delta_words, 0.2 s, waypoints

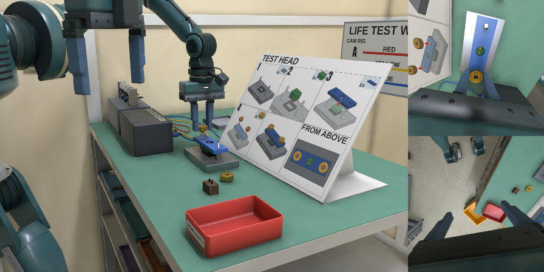R -136 69 525, 0 100 0, 46 0 89, 110. L -6 244 913, 0 100 0, -92 0 -39, 28. Base. Camera 1178, 0 29 96, 100 1 0

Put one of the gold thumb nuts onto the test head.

R right 0 L down 5 close 28
